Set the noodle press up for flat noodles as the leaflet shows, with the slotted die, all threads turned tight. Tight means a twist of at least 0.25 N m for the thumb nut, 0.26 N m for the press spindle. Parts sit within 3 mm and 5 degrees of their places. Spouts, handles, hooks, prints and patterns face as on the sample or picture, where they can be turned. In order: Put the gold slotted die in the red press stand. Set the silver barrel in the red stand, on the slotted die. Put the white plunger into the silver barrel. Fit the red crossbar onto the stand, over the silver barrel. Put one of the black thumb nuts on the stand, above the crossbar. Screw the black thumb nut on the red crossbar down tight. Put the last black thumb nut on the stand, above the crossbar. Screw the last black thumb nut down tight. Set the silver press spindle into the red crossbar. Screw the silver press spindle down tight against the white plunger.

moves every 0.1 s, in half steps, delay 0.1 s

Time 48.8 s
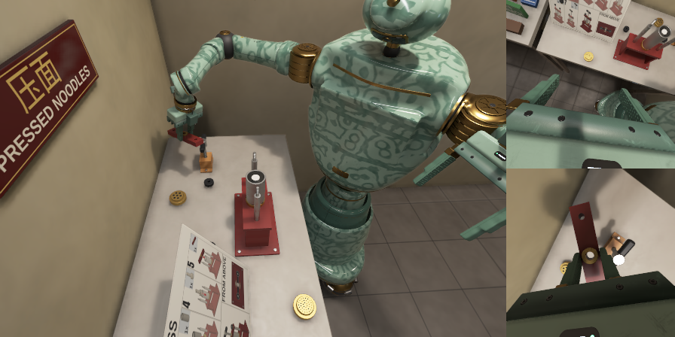C545 R437639427478598503560511579034e473585494 L578590314449585487484505599110e662586301

R563436439496422511500
R566438439499422511500
R569442436502422512500e484482474
R571446435502422512500e482480466
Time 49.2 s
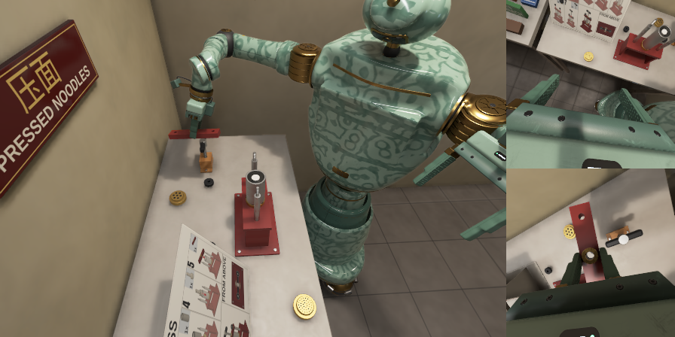C545 R451626414473595487505515599034e473583493 L578590314449585487484505599110e662586301

R575450434502422512500e480480457
R577454433503422510500
R578458431505422509500
R581464432505422509500
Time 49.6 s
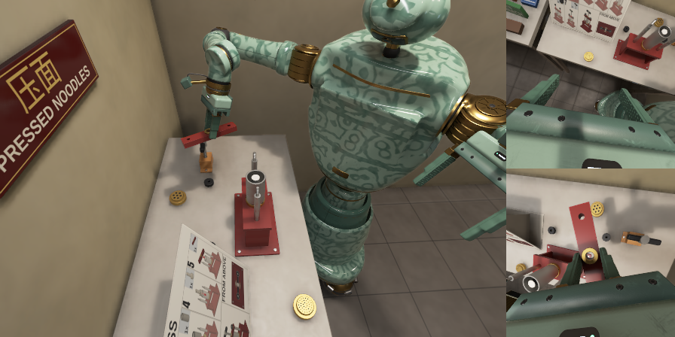C545 R466616399477594474449511585034e468579483 L578590314449585487484506599110e662586300

R584472432502422509500
R585476431501424507500
R585478431501424507500
R585482431498428507500
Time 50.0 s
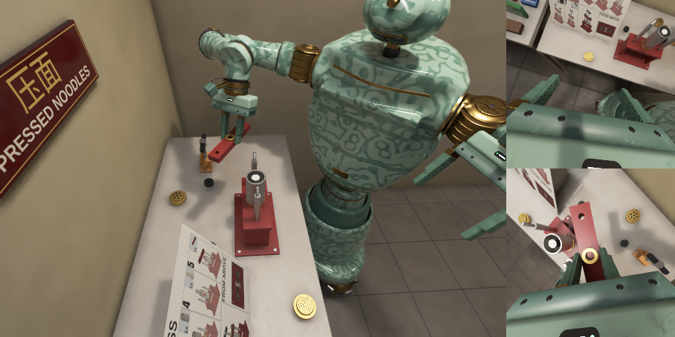C545 R484610384488594467410503543034e464576467 L578590314449585487484506599110e662586300

R584490432497442505500e498494408
R578498437497458503500e502494415
R556510455497476500500
R530518477497490500500
